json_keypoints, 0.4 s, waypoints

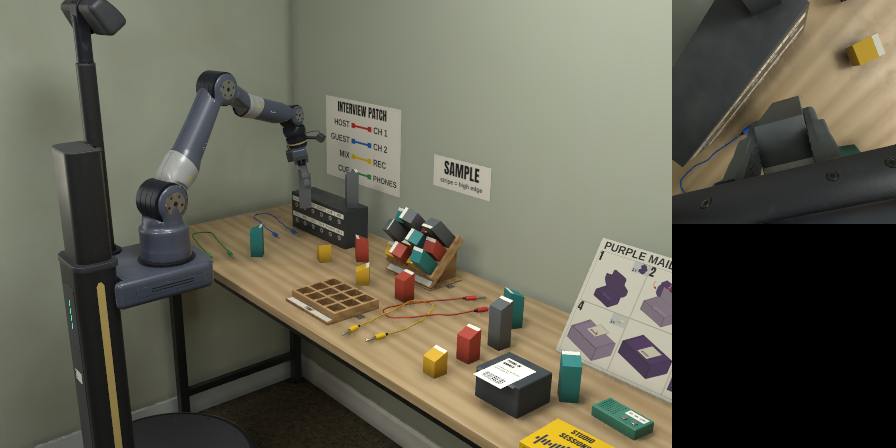R 627 100 229, 18 -11 -98, -56 -83 -1, 40. Base. Camera -781 -1901 884, 58 75 -31, 79 -61 -1
{"arm": {"points": [605.2, 113.4, 346.4, 643.2, 124.9, 229.3, 610.0, 75.4, 228.8]}, "base": [0.0, 0.0, 0.000]}

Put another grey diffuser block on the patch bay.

{"arm": {"points": [706.8, 102.2, 396.7, 734.7, 125.0, 279.6, 729.8, 75.3, 279.4]}}
